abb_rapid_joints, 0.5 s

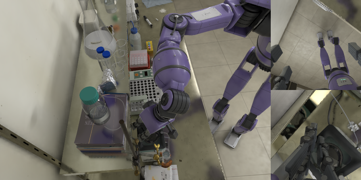R joints 116 56 -82 73 -111 89 -32, 777 -235 1069, 34 -38 -86, -89 17 -42, 8. L joints 155 72 -90 101 128 -102 64, 476 111 1303, 0 0 -100, 0 -100 0, 128. Torso joints 436. Camera 961 14 1787, -36 -45 -82, -67 74 -11
T_ROB_R: MoveAbsJ [116.1,56.1,-81.5,72.9,-110.9,89.0,-32.4], vmax, fine, tool0;
T_ROB_R: g_MoveTo 7.9;
T_ROB_L: MoveAbsJ [154.9,71.8,-90.1,100.8,128.5,-102.3,63.6], vmax, fine, tool0;
T_ROB_L: g_MoveTo 128.0;
Set_torso [436.3];

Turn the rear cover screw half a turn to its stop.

T_ROB_R: MoveAbsJ [116.3,53.8,-81.4,69.4,-110.5,92.0,-25.3], vmax, fine, tool0;
T_ROB_R: g_MoveTo 6.8;
T_ROB_L: MoveAbsJ [154.9,71.7,-90.1,100.8,128.5,-102.3,63.7], vmax, fine, tool0;
